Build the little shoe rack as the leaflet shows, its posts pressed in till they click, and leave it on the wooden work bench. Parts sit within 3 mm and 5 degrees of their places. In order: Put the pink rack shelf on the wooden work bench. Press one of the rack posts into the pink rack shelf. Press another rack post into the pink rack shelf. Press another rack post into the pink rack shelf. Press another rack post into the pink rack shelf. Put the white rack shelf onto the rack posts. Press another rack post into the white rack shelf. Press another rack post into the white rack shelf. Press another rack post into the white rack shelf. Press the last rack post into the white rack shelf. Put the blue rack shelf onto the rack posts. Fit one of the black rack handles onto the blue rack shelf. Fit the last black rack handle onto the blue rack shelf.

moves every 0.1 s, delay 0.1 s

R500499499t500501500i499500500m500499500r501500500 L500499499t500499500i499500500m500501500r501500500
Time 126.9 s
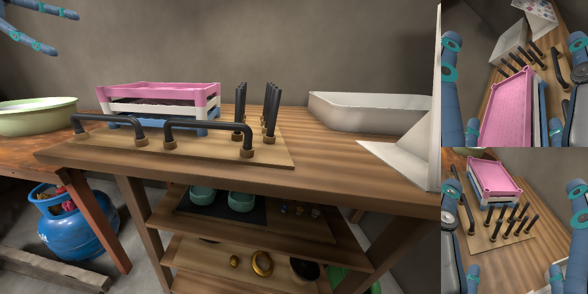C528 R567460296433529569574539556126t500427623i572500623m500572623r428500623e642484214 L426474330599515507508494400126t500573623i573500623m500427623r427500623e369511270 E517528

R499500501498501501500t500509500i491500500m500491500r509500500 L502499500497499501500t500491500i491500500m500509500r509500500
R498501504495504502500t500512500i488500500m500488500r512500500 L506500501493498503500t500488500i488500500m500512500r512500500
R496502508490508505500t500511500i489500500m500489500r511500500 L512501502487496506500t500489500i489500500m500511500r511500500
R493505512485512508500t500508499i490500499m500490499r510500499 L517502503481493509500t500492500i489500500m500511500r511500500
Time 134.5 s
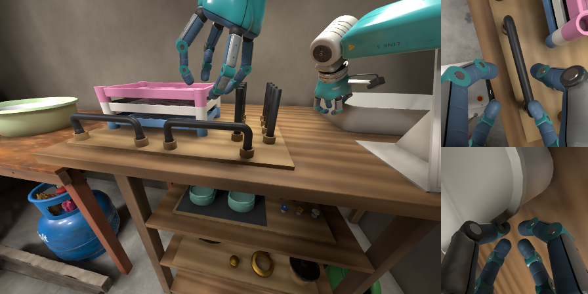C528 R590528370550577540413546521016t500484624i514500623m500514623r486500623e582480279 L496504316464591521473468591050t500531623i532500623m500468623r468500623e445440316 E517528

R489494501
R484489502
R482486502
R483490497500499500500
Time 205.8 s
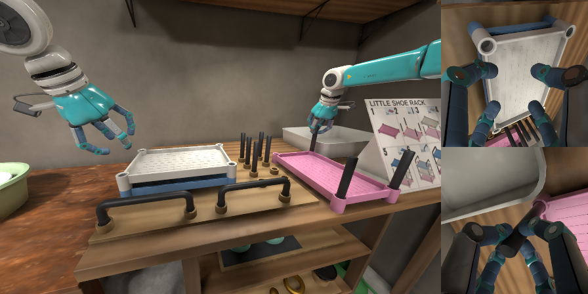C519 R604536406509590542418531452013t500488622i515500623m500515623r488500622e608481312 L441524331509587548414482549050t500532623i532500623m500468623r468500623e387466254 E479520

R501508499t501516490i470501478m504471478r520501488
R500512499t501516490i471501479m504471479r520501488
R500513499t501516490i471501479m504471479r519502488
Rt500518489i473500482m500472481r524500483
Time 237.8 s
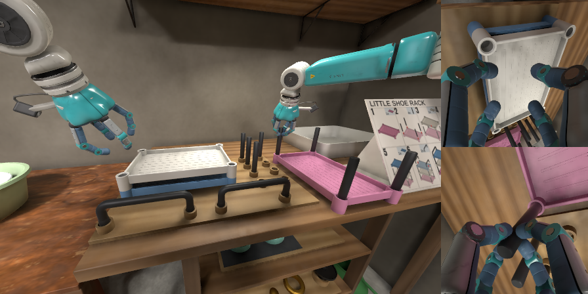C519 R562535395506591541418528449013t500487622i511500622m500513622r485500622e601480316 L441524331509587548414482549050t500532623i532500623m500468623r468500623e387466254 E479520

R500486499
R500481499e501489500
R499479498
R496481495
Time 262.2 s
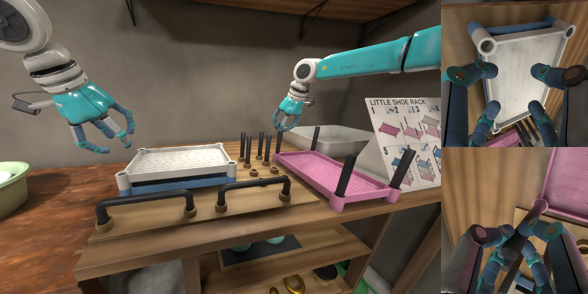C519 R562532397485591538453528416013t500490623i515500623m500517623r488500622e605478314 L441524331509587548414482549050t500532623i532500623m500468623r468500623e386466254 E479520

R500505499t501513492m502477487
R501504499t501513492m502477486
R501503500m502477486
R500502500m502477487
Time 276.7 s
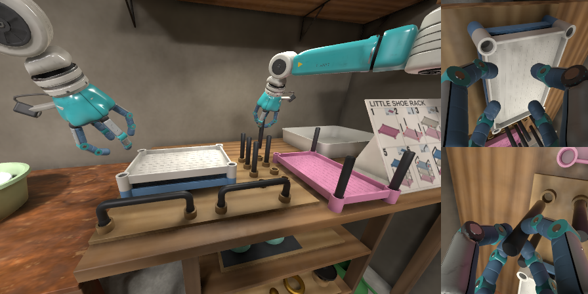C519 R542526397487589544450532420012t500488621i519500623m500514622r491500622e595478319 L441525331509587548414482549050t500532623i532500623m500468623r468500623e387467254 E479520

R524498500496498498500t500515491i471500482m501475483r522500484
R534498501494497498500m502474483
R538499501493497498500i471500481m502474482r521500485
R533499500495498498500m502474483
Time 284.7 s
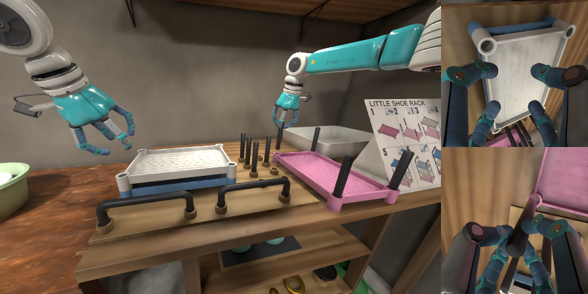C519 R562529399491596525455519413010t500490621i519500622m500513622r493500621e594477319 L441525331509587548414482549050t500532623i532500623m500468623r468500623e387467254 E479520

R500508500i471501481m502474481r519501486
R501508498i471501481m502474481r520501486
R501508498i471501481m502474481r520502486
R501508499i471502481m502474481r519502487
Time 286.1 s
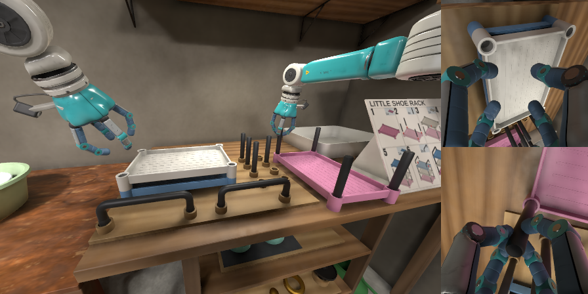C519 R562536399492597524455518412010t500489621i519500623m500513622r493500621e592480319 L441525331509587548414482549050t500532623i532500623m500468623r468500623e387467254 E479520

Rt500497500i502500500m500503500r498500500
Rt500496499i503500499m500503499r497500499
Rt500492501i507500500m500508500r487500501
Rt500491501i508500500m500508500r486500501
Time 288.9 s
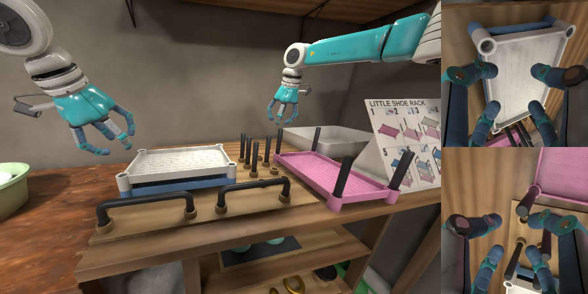C519 R558523395494594533448525418041t500473623i528500623m500528623r473500623e600474317 L441525331509587548414482549050t500532623i532500623m500468623r468500623e387467254 E479520

R485504482515516501500
R483504483515516501500e509500495
R484504483515516502500
R485502484514515502500
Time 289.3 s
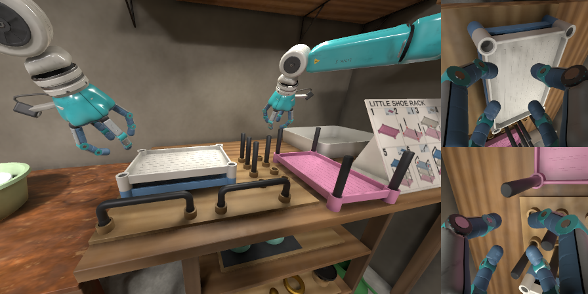C519 R551525388502585553431540439042t500473623i528500623m500528623r472500623e604475314 L441524331509587548414482549050t500532623i532500623m500468623r468500623e387467254 E479520

R487502486512513501500
R489501489509509501500
R492501491506505501500
R496500494
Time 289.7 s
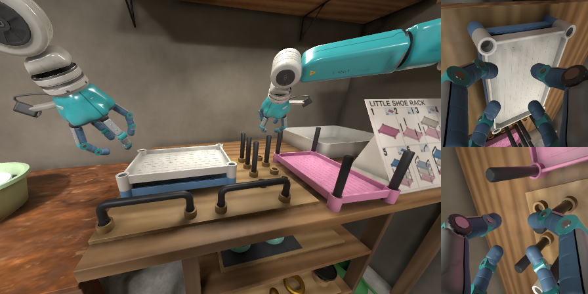C519 R546526383510576564422546458042t500473623i528500623m500528623r472500623e603477315 L441524331509587548414482549050t500532623i532500623m500468623r468500623e387466254 E479520

R498499497500501500500
hold
hold
hold
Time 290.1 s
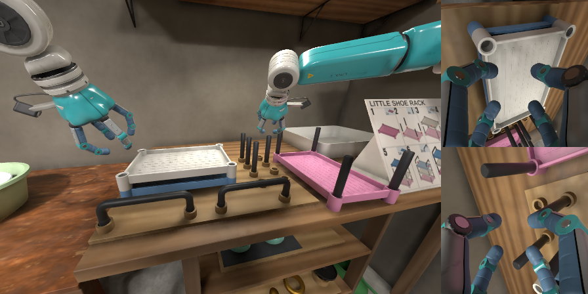C519 R545527382511575565421546459042t500473623i528500623m500528623r472500623e602478316 L441524331509587548414482549050t500532623i532500623m500468623r468500623e387466254 E479520

hold
R501498499
R502499500
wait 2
R500498499
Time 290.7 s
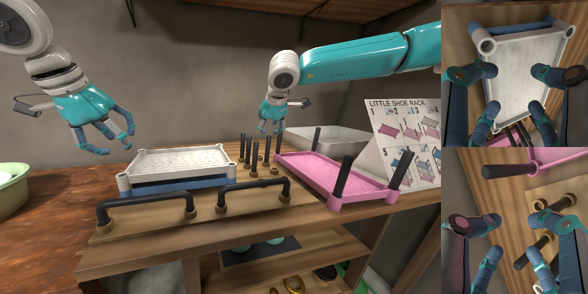C519 R545527382511575565421546459042t500473623i528500623m500528623r472500623e602478315 L441524331509587548414482549050t500532623i532500623m500468623r468500623e387466254 E479520

hold
R500503499t500505500i496500500m500496500r505500500
R500511499
R501519499t500505500i496500500m500496500r505500500
R501524500t500505500i495500500m500496500r505500500
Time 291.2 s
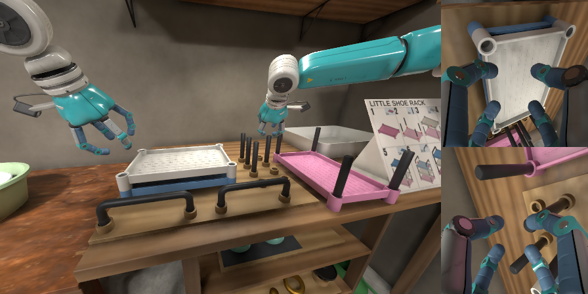C519 R545531382511576565421546459034t500477623i525500623m500525623r477500623e602480315 L441524331509587548414482549050t500532623i532500623m500468623r468500623e387466254 E479520

R500522500t500505500m500496500r505500500
R500517499t500505500i495500500m500496500r505500500
R501510499t500505500i495500500m500496500r505500500
Rt500505500i495500500m500496500r505500500
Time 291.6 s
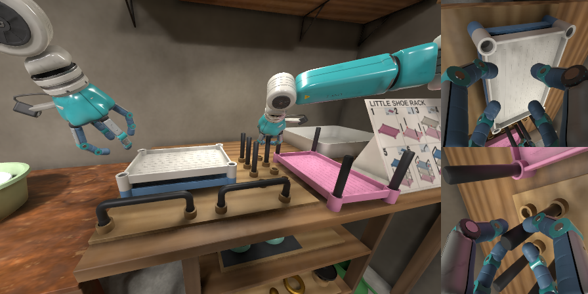C519 R545540382511576565421546459024t500483623i520500623m500521623r482500623e601485315 L441524331509587548414482549050t500532623i532500623m500468623r468500623e387466254 E479520

Rt500505500i495500500m500496500r505500500
Rt500505500i495500500m500496500r505500500
Rt500501500i499500500m500499500r502500500
Rt500504497i494500497m500494497r507500496
R500496499t500508495i488500494m500488494r513500493
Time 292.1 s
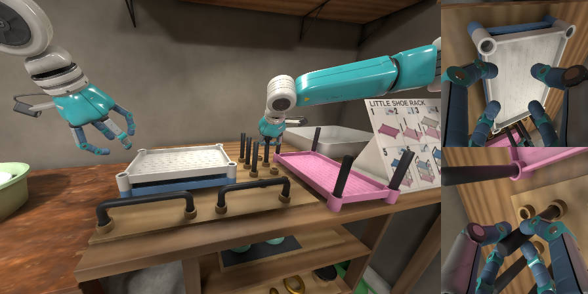C519 R545540382511576565421546459019t500486624i517500624m500519624r485500624e601485315 L441524331509587548414482549050t500532623i532500623m500468623r468500623e387466254 E479520

R500491499t500510494i485500492m500485492r515500491
R500484500499500500500i485500492
R500478500496500501500e501486501
R501475501492500502500r513500493e499483502
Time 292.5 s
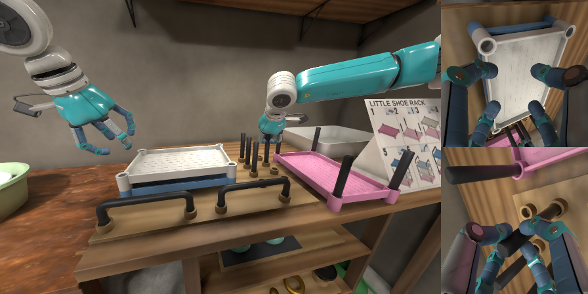C519 R545536382511577563421546458016t500488622i516500623m500517623r487500622e602481316 L441524331509587548414482549050t500532623i532500623m500468623r468500623e387466254 E479520

R501474500488500502500m500486493e498482502
R500478500489500502500t500506497r511500495
R500488499494500501500
R500496499
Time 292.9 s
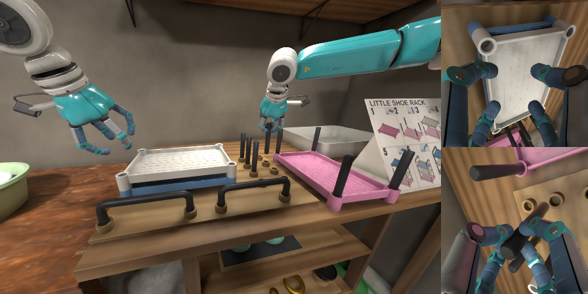C519 R545526383509585552420537453015t500489621i516500623m500517622r488500622e600476316 L441524331509587548414482549050t500532623i532500623m500468623r468500623e387466254 E479520

hold
hold
R497499490499499500500t500511495i479501488m501480489r517501491
R494500480498497500500t500511494i478501487m501478488r518501490
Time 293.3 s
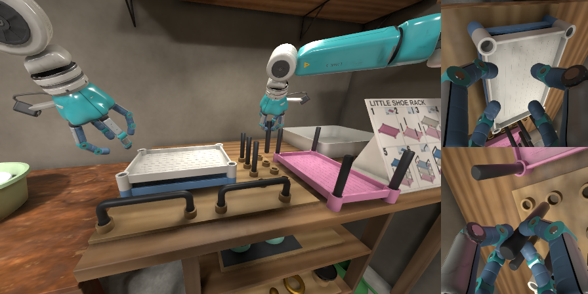C519 R545526381508586551420536452014t500489622i516500623m500517622r488500622e601475316 L441524331509587548414482549050t500532623i532500623m500468623r468500623e387466254 E479520

R490500470496495501500i478501486m501478487r518501489
R487500461495493501500i478501486m501478487r517501489
R485501456494492501500i478501486m501478487r517501490
R484501456493492501500i478501486m501478487r517501490
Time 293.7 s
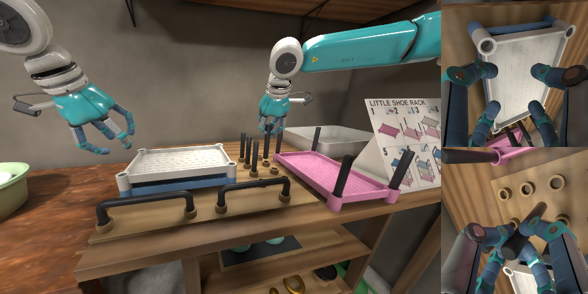C519 R539527366503589545425532442014t500490621i515500622m500517622r489500621e604475315 L441524331509587548414482549050t500532623i532500623m500468623r468500623e387466254 E479520

R486502460495494501500i478501486m501478487r517501490
R488504466497496501500i477501486m502478487r516501490
R492506476i477501486m502477487r516502491
R495507485i477502486m502477487r516502491
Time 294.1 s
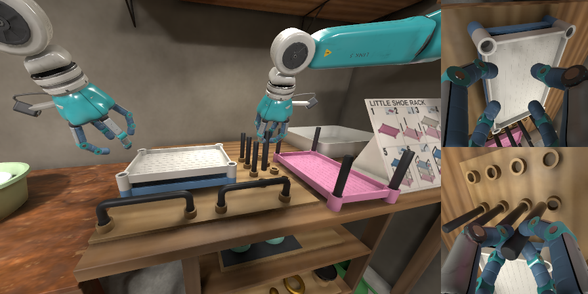C519 R534529351499591541429528436014t500490621i515500622m500517622r489500621e604476315 L441524331509587548414482549050t500532623i532500623m500468623r468500623e387466254 E479520

R498505493i477502486m502477487r516502491
Ri477502486m502477487r516502491
Ri477502485m502477486r516502490
Rt501510494i477502485m502477486r516502490
R500499499t501510494i477502485m502477486r516502490
R500504498502500500500t501510494i477502485m503477486r516502490
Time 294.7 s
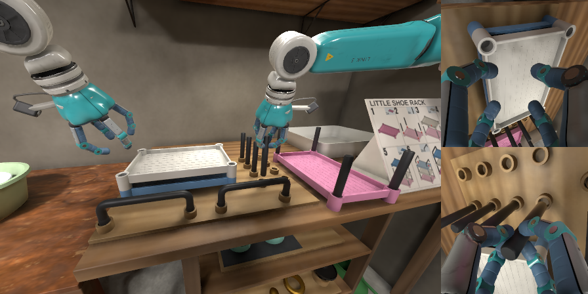C519 R533531350499591540429528436013t500490621i515500622m500517622r489500621e604477315 L441524331509587548414482549050t500532623i532500623m500468623r468500623e387466254 E479520

R500509497503500500500t501510494i477502485m503477486r516503491
R500510497503500500500t501510494i477502485m503477486r516503491
R500508499t501510494i477503485m503477486r516503491
R501508499t501510495i477503485m503477486r516503491
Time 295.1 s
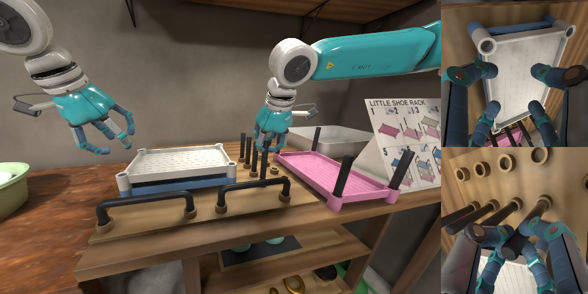C519 R533535349499590543429530437013t500490621i515500622m500517622r489500621e604480315 L441524331509587548414482549050t500532623i532500623m500468623r468500623e387466254 E479520

R501508499t501510495i477503485m503477486r516503491e500501500
R500508499t501510495i477503485m503477486r515503492
R500506500t501510495i476503485m503477486r515503492
R501504499t501510494i476503484m503476485r515503491
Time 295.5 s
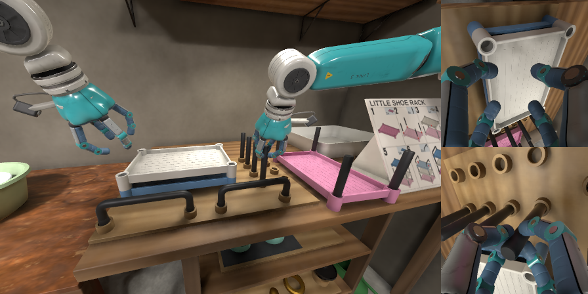C519 R533539349499590543429530437014t500490622i515500622m500517622r488500622e604481315 L441524331509587548414482549050t500532623i532500623m500468623r468500623e387466254 E479520

Rt501510494i476503484m503476485r515503491
Rt501510494i476503484m503477485r515503491
Rt501509495i476503484m503477486r515503492
Rt501507496i481502489m502482490r511503494
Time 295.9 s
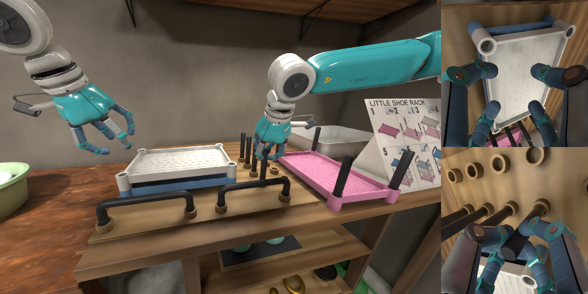C519 R533540349499590543429530437013t500490622i515500622m500517622r489500622e604481315 L441524331509587548414482549050t500532623i532500623m500468623r468500623e387466254 E479520

R500499500t500502499i493501497m501494497r504501498
Rt500499500i501500500m500501500r499500500
Rt500498500i502500500m500502500r498500500
R500498499t500497500i503500500m500503500r497500500
R500489499t500496500i504500500m500504500r496500500
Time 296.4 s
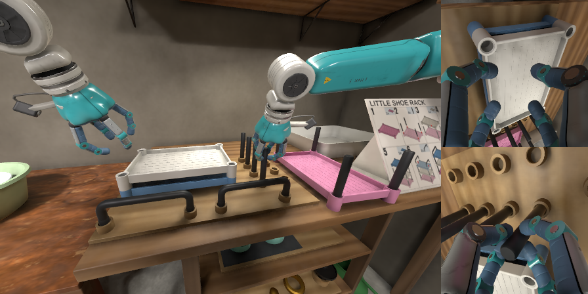C519 R533540349499590543429530437018t500488622i517500623m500519623r486500622e604481315 L441524331509587548414482549050t500532623i532500623m500468623r468500623e387466254 E479520

R500478499t500487501i512500500m500513500r488500501
R501466500t500487501i510500500m500509500r488500501
R502459501i507500501m500505501
R505461506t500495500i502500500
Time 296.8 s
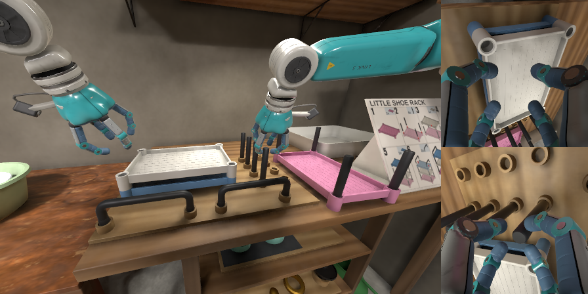C519 R533530349499590544429530437039t500476623i526500623m500528623r476500623e604475314 L441524331509587548414482549050t500532623i532500623m500468623r468500623e387466254 E479520

R508467512499499500500r497500500
R512477520499496500500m500499500
R517486527499493500500
R522495535499491500500i501500500
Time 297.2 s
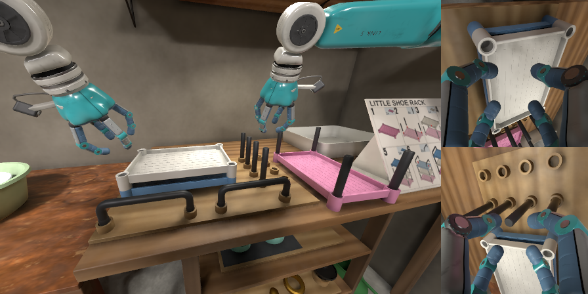C519 R537518356497590543431530434042t500473623i527500623m500528623r473500623e608470312 L441524331509587548414482549050t500532623i532500623m500468623r468500623e387466254 E479520

R525502540499491500500e510499495
R528505543500491500500e507501496
R528506544500491499500e502503499
R528507544499491499500e497505502
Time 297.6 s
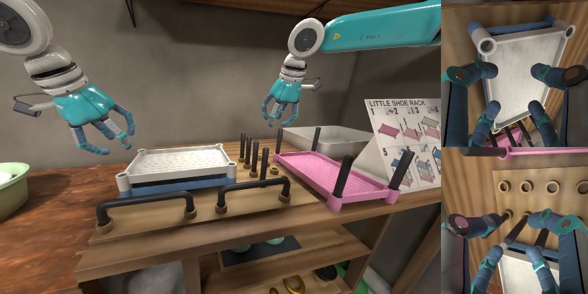C519 R548519374492591541441529425042t500473623i528500623m500528623r472500623e610471311 L441524331509587548414482549050t500532623i532500623m500468623r468500623e387466254 E479520

R526506543499491500500
R524505539500491500500
R520504533500493500500
R515502524500496500500
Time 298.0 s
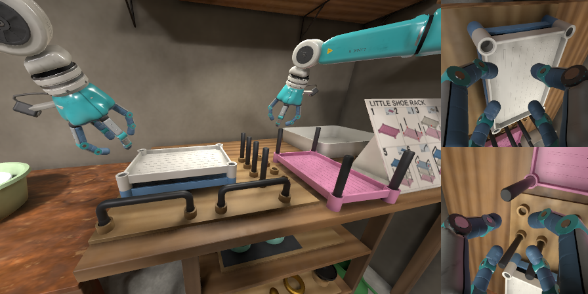C519 R559522392488591539451528418042t500473623i528500623m500528623r472500623e606474314 L441524331509587548414482549050t500532623i532500623m500468623r468500623e386466254 E479520

R510501516
R506499507
hold
hold
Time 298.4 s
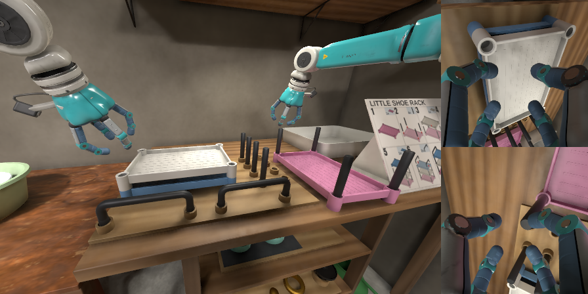C519 R563523398487591538453528416042t500473623i528500623m500528623r472500623e604475315 L441524331509587548414482549050t500532623i532500623m500468623r468500623e387466254 E479520

R500499499
R500500499t500503500i496500500m500495500r504500500
R500507499t500504500
R500515499i496500500m500495500r504500500
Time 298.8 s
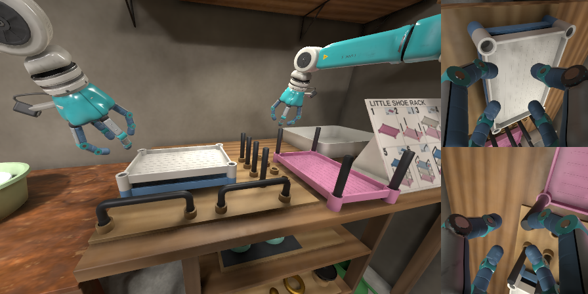C519 R563524398487591539453528417037t500475623i526500623m500525623r474500623e604475315 L441524331509587548414482549050t500532623i532500623m500468623r468500623e387466254 E479520

R500522498t500504500i495500500m500494499r504500500
R500523498t500504500m500494499r504500500
R500520498t500504500i496500500m500495500r504500500
R500513499t500504500i495500500m500496500r505500500
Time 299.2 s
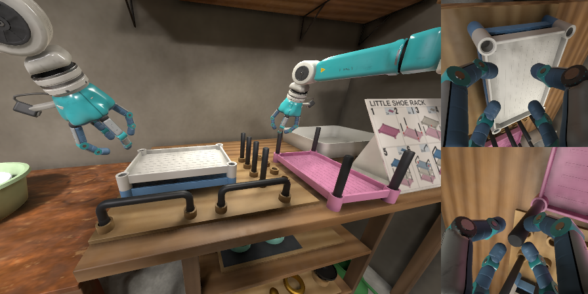C519 R563534398487591538453528417026t500479623i521500623m500519623r479500623e604479315 L441524331509587548414482549050t500532623i532500623m500468623r468500623e387466254 E479520

R500506499t500504500m500496500r505500500
Rt500504500i495500500m500495500r505500500
Rt500504500i495500500m500495500r505500500
Rt500504500i495500500m500495500r505500500
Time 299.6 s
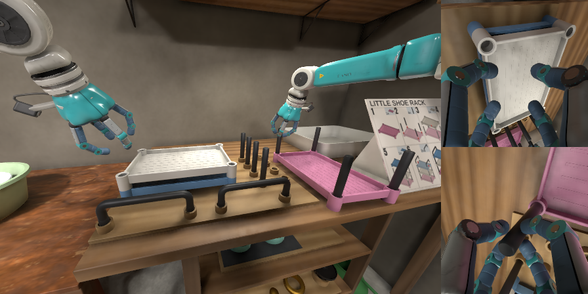C519 R563536398487591538453528417018t500484623i517500623m500515623r484500623e603480315 L441524331509587548414482549050t500532623i532500623m500468623r468500623e387466254 E479520

Rt500499500i499500500m500500499r505500500
R500499499t500499500r505500500
R500499499t500505497i492500496m500492496r506500496
Rt500514494i481500490m500481491r517500490
R500501499t500520489i472500482m500472483r525500482
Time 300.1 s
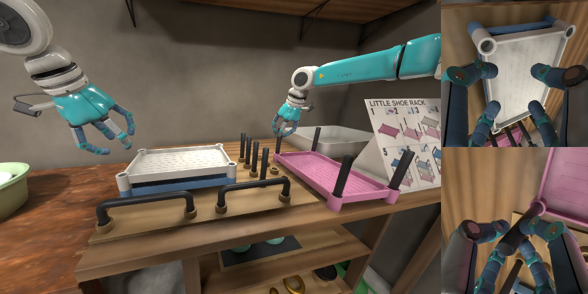C519 R563536398487591538453528417015t500485623i516500623m500514622r487500623e604480315 L441524331509587548414482549050t500532623i532500623m500468623r468500623e387466254 E479520

R500504499t500519488i471500480m500472481r526500481
R501507500i472500481
R501510500
R501511500t500519489i472500482r525500482
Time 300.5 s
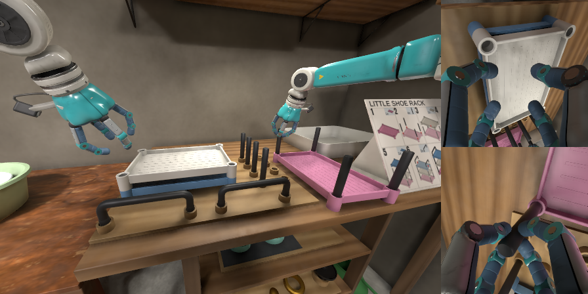C519 R562537398487591539453529417013t500486622i515500622m500512622r488500622e603481315 L441524331509587549414482549050t500532623i532500623m500468623r468500623e387466254 E479520

hold
hold
R501506500
R501502500
R501500500
